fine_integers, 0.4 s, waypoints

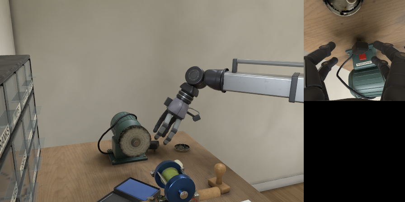R 686 649 62, 6 53 -85, -96 28 11, 74, tips 19 -45 147, 18 45 146, -18 45 147, -18 -45 146. Camera -179 974 431, 92 -31 -25, -32 -95 0
68578,64877,6178,-15918,21847,5787,7372,1854,-4483,14682,1842,4489,14638,-1842,4520,14660,-1842,-4524,14644

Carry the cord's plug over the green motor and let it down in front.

68423,61361,10518,-15737,18682,7706,7423,1854,-4513,14683,1842,4560,14635,-1842,4579,14656,-1842,-4571,14642
